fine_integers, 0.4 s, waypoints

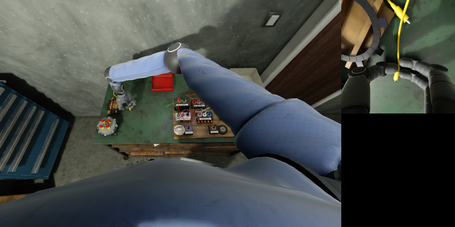R 662 336 820, 0 0 -100, 54 -84 0, 0, tips 0 -11 156, 15 11 158, -15 13 158. Base. Head 0 62. Camera 122 0 1739, 47 0 -88, 0 -100 0
66214,33641,82018,-30141,-8780,-84,29,0,-1093,15574,1517,1096,15810,-1517,1277,15798,0,0,0,5,10819

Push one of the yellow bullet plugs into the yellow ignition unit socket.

66341,33542,82431,-30145,-8757,-81,61,0,-1168,15714,1517,1105,15838,-1517,1116,15835,-1,-2,0,-2,10818
